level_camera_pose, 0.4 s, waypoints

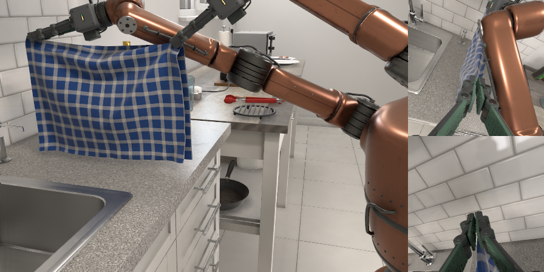R -448 66 1054, -96 28 3, 7 12 99, 2. L -60 66 939, -74 59 30, 28 -14 95, 3. Camera 555, 0 31 95, 100 0 0
R388517513404528503507512599002 L485517485426559530528486595003

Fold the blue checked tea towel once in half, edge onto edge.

R388517514405530493495509599006 L486518485426561530527486595005
